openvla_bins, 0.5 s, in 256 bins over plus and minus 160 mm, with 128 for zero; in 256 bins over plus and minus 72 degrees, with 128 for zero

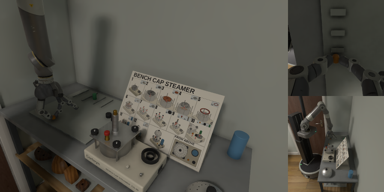R -446 90 858, -7 89 46, 55 -35 76, 10, tips 0 -18 175, 30 112 167, 0 16 178, -30 111 168. Base. Camera 1342, 7 -89 -45

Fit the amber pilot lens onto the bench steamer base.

129 117 122 128 128 128 0 128 128 128 128 119 133 128 128 128 128 127 129 128 128 128
